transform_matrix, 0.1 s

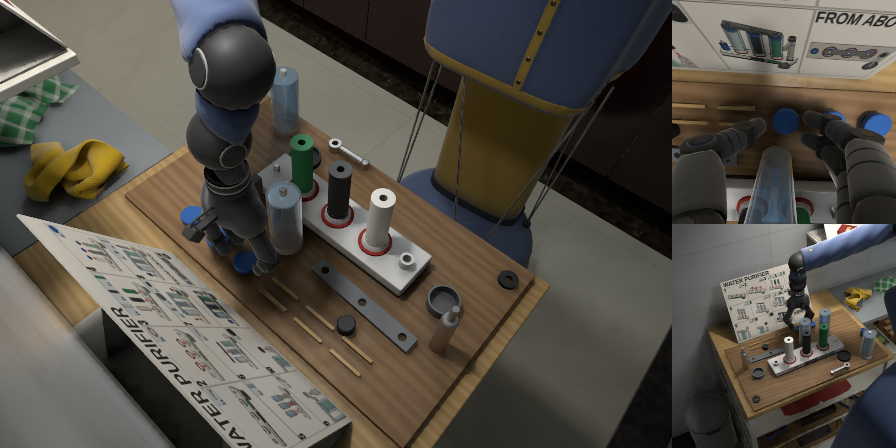R 796 -127 60, 0 0 -100, -9 -100 0, 47, tips 0 -35 177, 15 34 178, -15 34 178. Camera 1069 230 760, -48 -32 -82, -60 80 4
matrix: 0.996 -0.093 -0.003 0.796 -0.093 -0.996 0.000 -0.127 -0.003 0.000 -1.000 0.060; gripper: 0.047; thumb: 0.000 -0.035 0.177; index: 0.015 0.034 0.178; middle: -0.015 0.034 0.178

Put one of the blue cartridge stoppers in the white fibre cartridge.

matrix: 0.995 -0.096 -0.004 0.797 -0.096 -0.995 0.001 -0.127 -0.004 0.000 -1.000 0.056; thumb: 0.000 -0.035 0.176
